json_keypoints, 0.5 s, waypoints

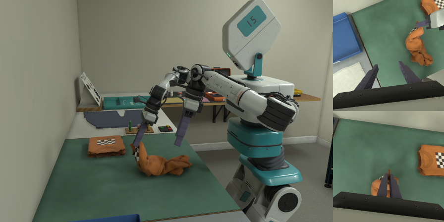R 605 -37 943, 41 0 -91, 0 -100 0, 8. L 459 218 1053, 27 -10 -96, -24 -97 4, 76. Base. Camera 677 1196 1416, -17 -95 -25, -99 17 1
{"right": {"points": [556.2, -36.8, 1052.8, 605.3, -23.3, 943.2, 605.3, -51.4, 943.4]}, "left": {"points": [426.0, 230.2, 1167.4, 447.1, 171.2, 1054.3, 469.9, 264.4, 1050.7]}, "base": [0.0, 0.0, 0.000]}

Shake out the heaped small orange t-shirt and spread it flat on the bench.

{"right": {"points": [612.1, -36.9, 988.1, 664.5, -25.1, 880.1, 664.6, -49.3, 880.2]}, "left": {"points": [467.0, 205.0, 1142.6, 481.7, 155.0, 1024.9, 490.2, 247.6, 1023.3]}, "base": [0.1, 0.0, 0.000]}
